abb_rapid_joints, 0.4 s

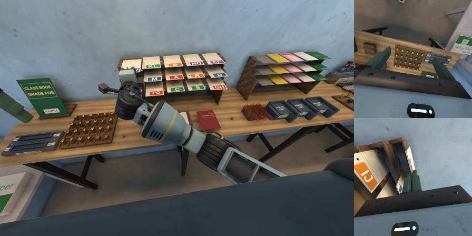R joints 71 -13 -54 79 -40 -67 151, 649 104 1124, 100 3 -1, 1 1 100, 1. L joints 132 70 -83 114 -71 112 -132, 383 369 1171, 0 0 -100, 0 100 0, 110. Torso joints 459. Base. Head -8 49. Camera 158 -10 1373, 65 -9 -76, -14 -99 0
T_ROB_R: MoveAbsJ [71.4,-12.8,-54.0,78.6,-39.6,-67.0,150.7], vmax, fine, tool0;
T_ROB_R: g_MoveTo 1.3;
T_ROB_L: MoveAbsJ [132.1,70.4,-82.6,113.6,-70.9,112.4,-132.4], vmax, fine, tool0;
T_ROB_L: g_MoveTo 110.0;
Set_torso [459.2];
Set_base [0.0,0.0,0.0];
Set_head [-8.1,49.1];

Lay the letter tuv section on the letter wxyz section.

T_ROB_R: MoveAbsJ [62.3,-2.3,-55.5,104.4,-38.7,-76.6,142.8], vmax, fine, tool0;
T_ROB_R: g_MoveTo 0.0;
T_ROB_L: MoveAbsJ [132.0,70.4,-82.7,113.6,-70.9,112.4,-132.4], vmax, fine, tool0;
Set_base [-0.1,-0.1,0.0];
